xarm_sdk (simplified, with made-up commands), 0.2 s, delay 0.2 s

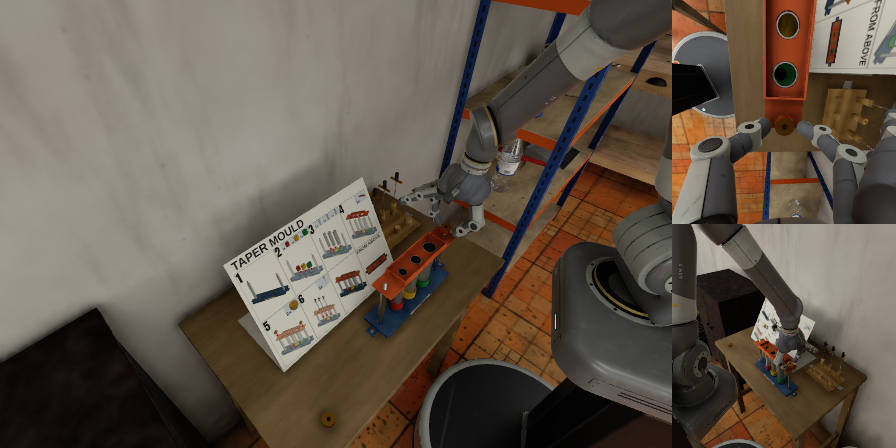R 393 -154 193, 10 4 -99, 93 -36 8, 34, tips 0 -30 175, 30 124 157, 0 28 178, -30 125 157. Base. Camera 380 552 822, 30 -65 -69, -91 -41 -1
arm.set_servo_cartesian([393.4, -154.4, 192.7, 175.3, -4.4, 69.4])
arm.set_gripper_position(191)
arm.move_thumb(0.0, -29.7, 175.3)
arm.move_index(30.3, 124.2, 157.2)
arm.move_middle(0.0, 27.9, 177.9)
arm.move_ring(-30.3, 124.7, 156.8)
base.move(0.0, 0.0, 0.0)

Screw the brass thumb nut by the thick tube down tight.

arm.set_servo_cartesian([393.3, -155.2, 191.6, 172.5, -3.4, 111.7])
arm.set_gripper_position(194)
arm.move_thumb(0.0, -29.6, 175.4)
arm.move_index(30.3, 123.9, 157.3)
arm.move_middle(0.0, 28.2, 177.8)
arm.move_ring(-30.3, 124.8, 156.8)
base.move(-0.2, 0.0, 0.0)
